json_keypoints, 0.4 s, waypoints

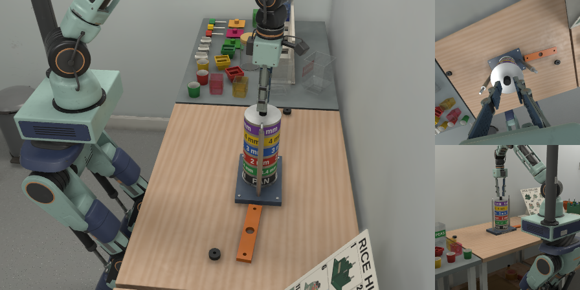R 552 -42 290, -4 1 -100, -11 -99 0, 34. Base. Camera 568 -1011 934, -11 76 -64, 99 12 -2
{"arm": {"points": [556.4, -43.1, 410.4, 555.0, -15.8, 290.5, 549.2, -69.0, 290.4]}, "base": [0.0, 0.0, 0.000]}

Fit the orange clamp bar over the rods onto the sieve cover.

{"arm": {"points": [552.6, -80.2, 446.5, 543.3, -43.6, 326.6, 555.2, -117.2, 326.4]}, "base": [0.5, 0.7, 0.000]}
